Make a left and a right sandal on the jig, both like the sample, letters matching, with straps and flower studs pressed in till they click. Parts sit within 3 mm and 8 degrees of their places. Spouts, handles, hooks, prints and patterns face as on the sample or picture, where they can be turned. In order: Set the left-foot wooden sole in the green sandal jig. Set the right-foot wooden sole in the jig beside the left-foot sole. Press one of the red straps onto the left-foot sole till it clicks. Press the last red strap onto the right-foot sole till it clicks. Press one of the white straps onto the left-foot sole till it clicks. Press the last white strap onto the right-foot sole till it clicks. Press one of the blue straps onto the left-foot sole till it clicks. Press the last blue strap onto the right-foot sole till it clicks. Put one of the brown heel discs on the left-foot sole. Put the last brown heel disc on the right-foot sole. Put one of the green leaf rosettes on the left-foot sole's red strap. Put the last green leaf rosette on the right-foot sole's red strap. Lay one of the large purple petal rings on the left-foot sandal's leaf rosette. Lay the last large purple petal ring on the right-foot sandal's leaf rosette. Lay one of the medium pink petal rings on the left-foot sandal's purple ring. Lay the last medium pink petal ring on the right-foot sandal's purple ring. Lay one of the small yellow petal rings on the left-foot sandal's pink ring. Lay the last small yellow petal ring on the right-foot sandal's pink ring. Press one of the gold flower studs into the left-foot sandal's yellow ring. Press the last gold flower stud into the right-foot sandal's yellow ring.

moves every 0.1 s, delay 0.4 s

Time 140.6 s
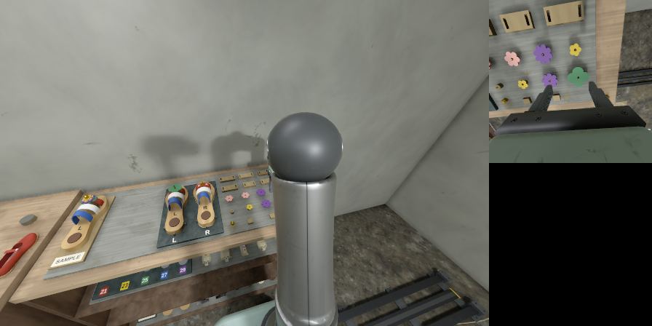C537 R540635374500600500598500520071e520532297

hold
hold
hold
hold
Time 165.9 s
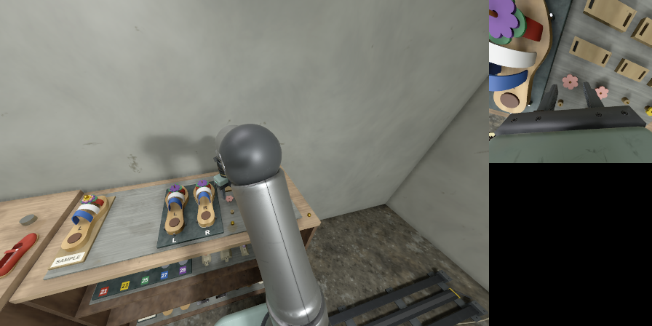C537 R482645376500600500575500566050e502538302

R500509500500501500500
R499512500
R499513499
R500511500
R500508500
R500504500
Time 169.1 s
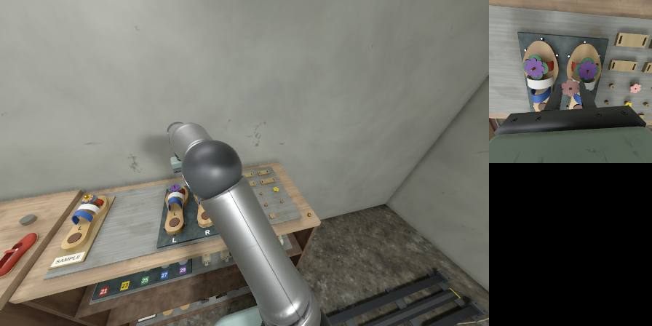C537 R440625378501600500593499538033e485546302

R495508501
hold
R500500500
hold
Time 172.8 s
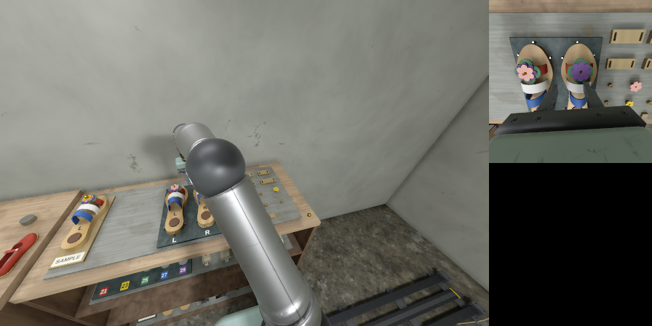C537 R449627379500600500594500535050e489544302

R552506502500494500500
R550510502500494500500
R547515502500494499500
R537520501500495499500
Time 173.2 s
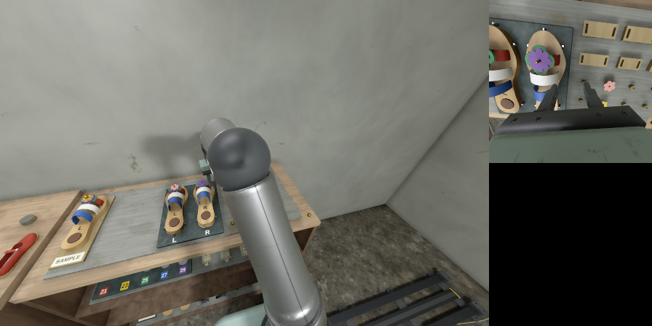C537 R472630380500600500590500544050e499538300

R525522501500497500500
R513521501
R505518500
R501510500
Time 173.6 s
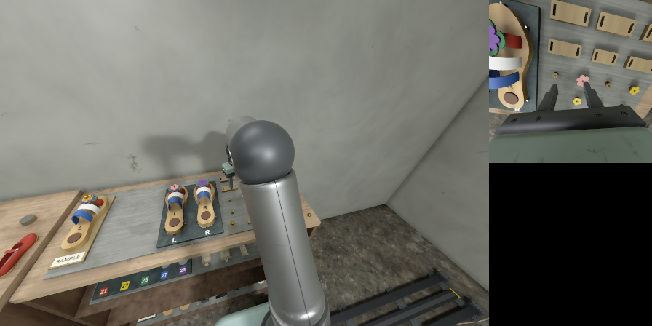C537 R494635381500600500585500552050e507536301

hold
hold
hold
hold
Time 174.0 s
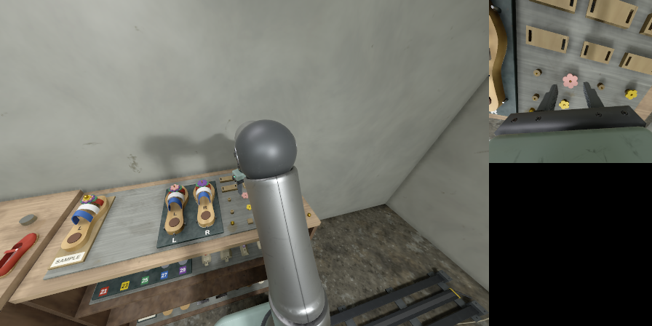C537 R501643381500600500584500554050e508537304

R500504499
R499509499500499500500
R499513500
R500513500
R500511500
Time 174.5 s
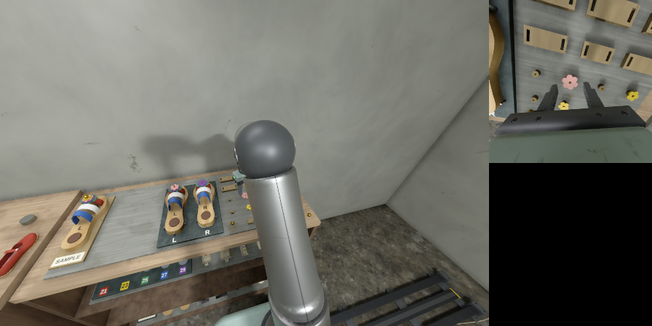C537 R501644381500600500584500554050e508538305

R500508500
hold
hold
R500500500499500499468
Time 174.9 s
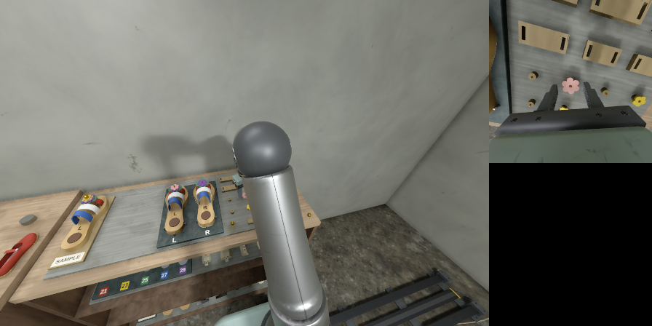C537 R501650381500600500584500555050e507539307

hold
R500500500500500500500
hold
hold
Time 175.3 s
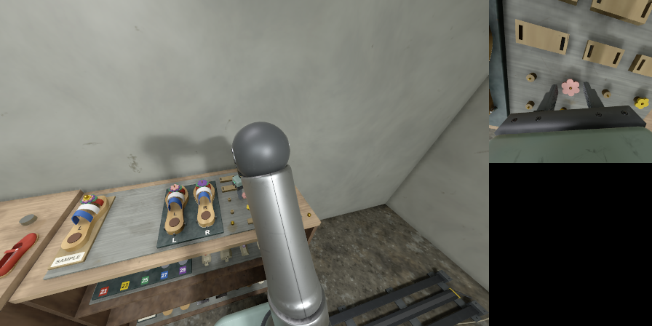C537 R501651381500600500584500555047e507540308

hold
R500493500
R500484500
R499472500
R498464501
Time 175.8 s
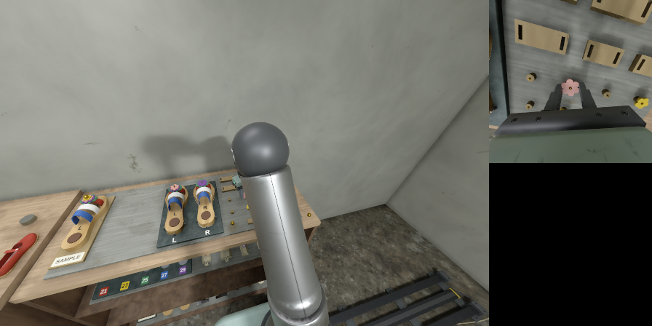C537 R501651381500600500584500555033e506540308

R490464501500502500500
R478469502500504500500
R464476503500507500500
R454483504500509500500
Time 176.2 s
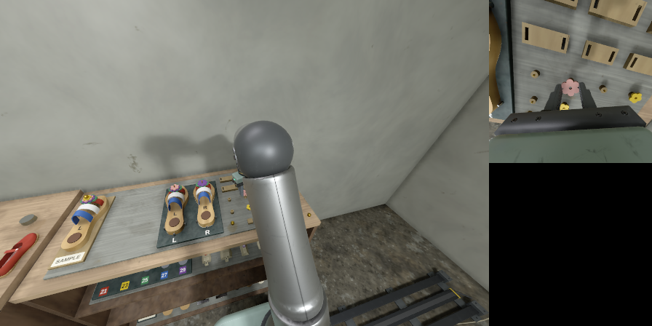C537 R501644381500600500584500555033e508538305

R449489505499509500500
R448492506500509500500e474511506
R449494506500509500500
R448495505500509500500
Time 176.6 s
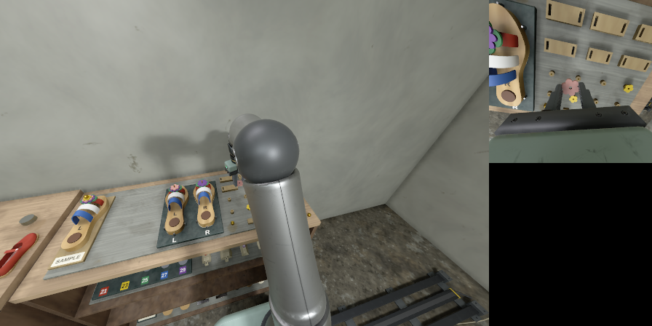C537 R492630382500600500587500550032e507536300

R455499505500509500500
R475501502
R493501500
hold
